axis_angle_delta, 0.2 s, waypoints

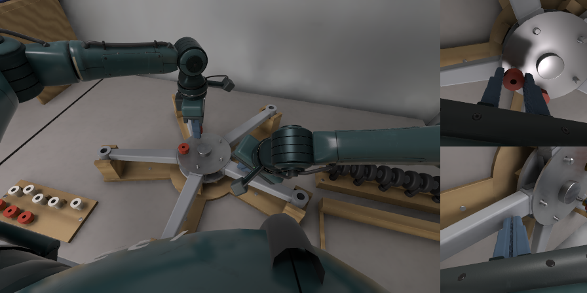R 413 41 102, 37 37 -85, 17 87 45, 2. L 492 189 120, 0 1 -100, -97 -25 0, 29. Base. Head 15 49. Camera 102 19 528, 63 17 -75, 26 -97 0

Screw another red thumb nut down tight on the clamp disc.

right position: 0.0 -0.1 -1.6; rotation: -0.57 0.79 -0.25 1.3; gripper: 0.6
left position: 0.2 0.0 -0.3; rotation: -0.86 0.51 0.04 0.7; gripper: 1.7
base: 0.0 0.0 0.0
